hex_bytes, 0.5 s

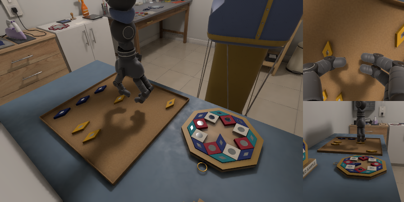R -93 412 517, 0 100 0, 88 0 -47, 32, tips 0 -29 159, 15 26 160, -15 27 160. Camera 461, -3 64 77, 100 5 0

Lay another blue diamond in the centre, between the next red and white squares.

8B82118807F3806903C9C800800800800800800800800800
